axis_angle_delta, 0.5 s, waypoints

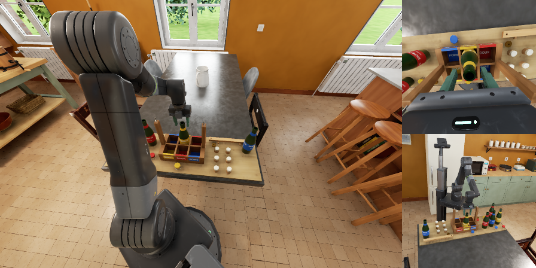R 329 -407 233, 0 0 -100, -81 -58 0, 56. Base. Head -49 48. Camera -117 -61 763, 44 -50 -74, -75 -66 0

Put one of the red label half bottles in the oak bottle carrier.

position: 0.5 0.3 3.5; rotation: 0.99 0.08 0.10 0.1
base: 0.0 0.0 0.0
head: 0.1 -0.1
